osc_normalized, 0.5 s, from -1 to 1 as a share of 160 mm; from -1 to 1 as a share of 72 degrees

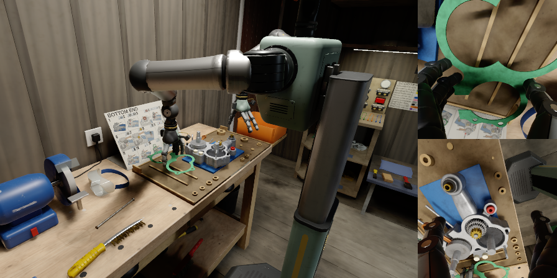R 366 -206 202, -2 0 -100, -97 25 2, 126, tips 0 -75 145, 23 103 129, 0 74 147, -23 103 129. L 532 131 90, 0 -2 -100, -26 97 -2, 93, tips 0 64 144, 23 -59 147, 0 -46 147, -23 -59 146. Base. Camera -198 833 632, 54 -74 -40, -80 -60 4

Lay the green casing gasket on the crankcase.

[0.000, 0.004, 0.001, 0.000, 0.000, 0.000, -1.00, 0.000, 0.000, 0.000, 0.000, 0.000, 0.000, 0.000, 0.000, 0.000, 0.000, 0.000, 0.000, -0.033, -0.162, 0.649, 0.000, 0.000, 0.000, -0.24, 0.000, 0.000, 0.000, 0.000, 0.000, 0.000, 0.000, 0.000, 0.000, 0.000, 0.000, 0.000, 0.000, 0.000, 0.000]
